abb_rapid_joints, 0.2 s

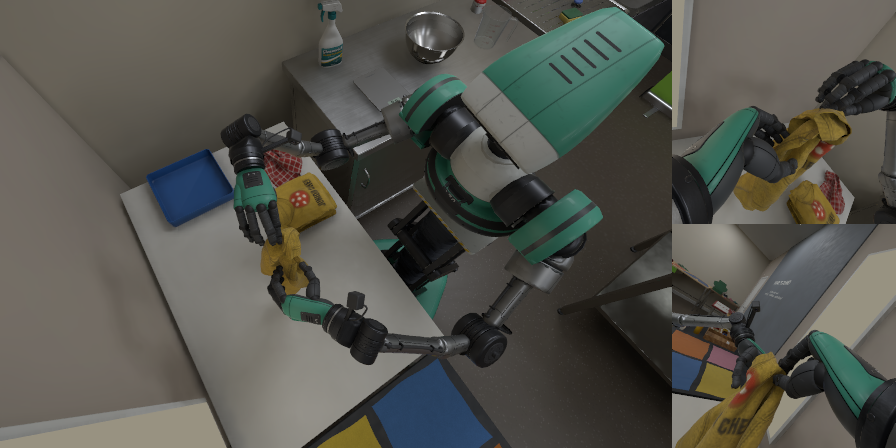R joints 64 19 -9 80 90 -83 -37, 558 -84 1318, 19 64 -75, 21 72 66, 0, tips 17 36 124, 21 51 126, 8 49 126, -13 47 122, -28 49 110. L joints 55 20 -30 87 84 -60 41, 555 -36 1232, -26 -89 -37, -95 30 -5, 34, tips 15 -22 124, 21 -71 125, 4 -71 126, -13 -72 122, -28 -74 109. Torso joints 346. Base. Camera 621 179 1916, -27 -34 -90, -84 54 5
T_ROB_R: MoveAbsJ [64.0,18.6,-9.5,80.2,90.1,-83.0,-36.5], vmax, fine, tool0;
T_ROB_R: g_MoveTo 0.0;
T_ROB_R: Set_thumb [16.6,35.6,124.5];
T_ROB_R: Set_index [21.1,50.6,125.7];
T_ROB_R: Set_middle [8.1,49.2,126.3];
T_ROB_R: Set_ring [-12.5,47.4,122.1];
T_ROB_R: Set_little [-27.7,48.9,109.6];
T_ROB_L: MoveAbsJ [54.7,20.5,-29.6,87.5,83.8,-59.8,40.8], vmax, fine, tool0;
T_ROB_L: g_MoveTo 33.6;
T_ROB_L: Set_thumb [15.3,-22.4,124.2];
T_ROB_L: Set_index [21.1,-70.9,125.3];
T_ROB_L: Set_middle [4.1,-71.2,125.5];
T_ROB_L: Set_ring [-12.6,-71.9,122.0];
T_ROB_L: Set_little [-27.8,-73.6,109.3];
Set_torso [346.5];
Set_base [0.0,0.0,0.0];

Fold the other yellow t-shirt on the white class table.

T_ROB_R: g_MoveTo 0.5;
T_ROB_R: Set_thumb [19.3,68.5,109.3];
T_ROB_R: Set_index [18.9,29.4,115.4];
T_ROB_R: Set_middle [5.2,38.4,120.0];
T_ROB_R: Set_ring [-12.5,47.8,122.0];
T_ROB_L: MoveAbsJ [54.4,20.1,-30.1,87.9,83.1,-59.2,41.4], vmax, fine, tool0;
T_ROB_L: Set_thumb [15.3,-22.8,124.5];
T_ROB_L: Set_index [21.1,-70.7,125.4];
T_ROB_L: Set_middle [3.9,-71.8,125.5];
T_ROB_L: Set_ring [-12.6,-71.9,122.1];
T_ROB_L: Set_little [-27.7,-73.8,109.3];
